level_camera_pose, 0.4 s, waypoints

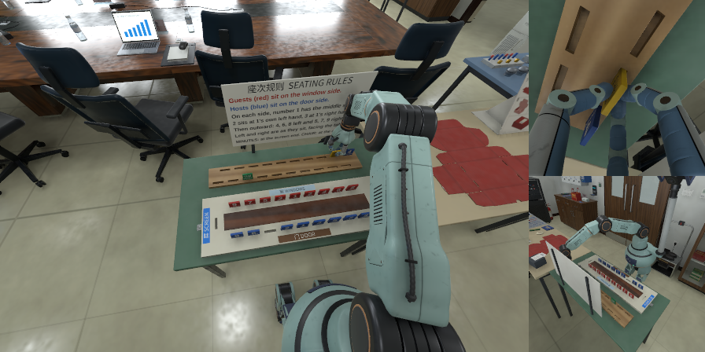R 340 692 596, 0 100 -2, -16 2 99, 6, tips 0 -13 147, 8 6 145, -7 6 145. Base. Camera 719, 0 83 55, 100 0 0
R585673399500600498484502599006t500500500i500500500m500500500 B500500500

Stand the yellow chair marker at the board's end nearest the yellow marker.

R585669399500600498484502599013t500522486i478486482m523485482
